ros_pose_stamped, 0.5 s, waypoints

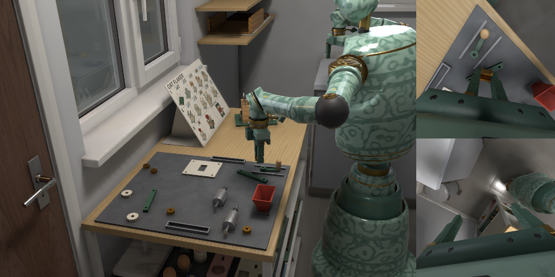R 323 -463 209, 1 0 -100, -86 50 0, 110. L 296 453 84, -1 1 -100, -67 74 1, 23. Base. Camera -279 1609 772, 51 -75 -43, -84 -54 -5
right_pose: {position: {x: 0.3234, y: -0.4634, z: 0.2088}, orientation: {x: -0.498, y: 0.867, z: 0.000, w: 0.004}}
right_gripper: {position: 0.1100}
left_pose: {position: {x: 0.2962, y: 0.4533, z: 0.0843}, orientation: {x: 0.361, y: -0.933, z: -0.006, w: 0.004}}
left_gripper: {position: 0.0227}
base: {forward: 0.0000, left: 0.0000, turn_left: 0.000}

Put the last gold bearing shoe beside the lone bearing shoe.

right_pose: {position: {x: 0.3233, y: -0.4634, z: 0.2087}, orientation: {x: -0.498, y: 0.867, z: 0.000, w: 0.004}}
left_pose: {position: {x: 0.3871, y: 0.2740, z: 0.1072}, orientation: {x: 0.332, y: -0.943, z: -0.002, w: 0.001}}
left_gripper: {position: 0.0000}
